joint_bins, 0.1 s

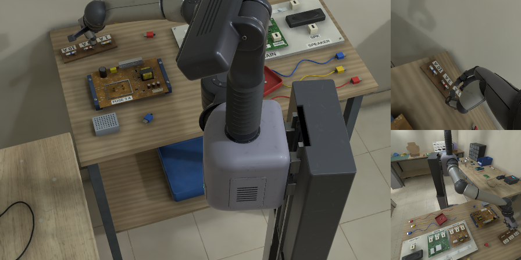R joints 89 88 75 75 60 55 -113, 426 -615 72, -1 1 -100, 42 -91 -1, 5, tips 15 27 90, 15 52 92, 5 36 62, -9 34 55. Torso joints 825. Base. Camera 161 722 1365, -2 -61 -80, -100 5 -2

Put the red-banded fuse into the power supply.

123 123 125 119 133 120 128 14 128 128 128 128 128 128 128 128 128 128 128 128 128 128 128 128
